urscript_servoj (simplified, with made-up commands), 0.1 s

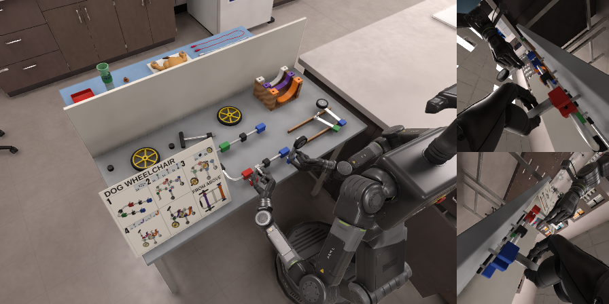R joints 40 17 -99 103 -60 -50 12, 384 124 100, 99 13 0, -13 99 0, 14, tips 15 31 124, 24 61 126, 7 61 125, -10 43 56, -22 42 51. L joints -39 37 15 112 -30 31 -25, 359 345 108, 99 11 0, -11 99 0, 15, tips 15 -33 124, 24 -62 125, 6 -63 125, -10 -43 56, -22 -42 51. Torso joints 389. Base. Camera -160 791 1179, 51 -30 -81, -46 -89 3
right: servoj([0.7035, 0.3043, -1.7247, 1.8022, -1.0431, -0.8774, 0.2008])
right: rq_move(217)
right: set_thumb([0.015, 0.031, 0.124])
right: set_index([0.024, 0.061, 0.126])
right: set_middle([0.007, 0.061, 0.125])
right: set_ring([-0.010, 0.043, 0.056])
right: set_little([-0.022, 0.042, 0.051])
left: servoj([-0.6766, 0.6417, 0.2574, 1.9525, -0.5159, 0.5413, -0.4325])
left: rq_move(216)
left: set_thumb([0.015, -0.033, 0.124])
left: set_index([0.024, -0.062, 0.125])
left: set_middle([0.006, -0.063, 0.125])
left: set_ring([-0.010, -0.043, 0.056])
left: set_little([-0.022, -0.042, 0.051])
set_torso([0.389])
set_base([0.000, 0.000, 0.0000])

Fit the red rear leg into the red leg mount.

right: servoj([0.7153, 0.3058, -1.7159, 1.8024, -1.0217, -0.8633, 0.2004])
right: rq_move(254)
right: set_thumb([0.018, 0.060, 0.112])
right: set_index([0.022, 0.046, 0.121])
right: set_middle([0.005, 0.046, 0.118])
right: set_ring([-0.011, 0.042, 0.056])
right: set_little([-0.021, 0.041, 0.052])
left: servoj([-0.6659, 0.6694, 0.2503, 1.9480, -0.5146, 0.5306, -0.4153])
left: rq_move(254)
left: set_thumb([0.017, -0.060, 0.113])
left: set_index([0.022, -0.049, 0.120])
left: set_middle([0.005, -0.050, 0.119])
left: set_little([-0.021, -0.042, 0.051])
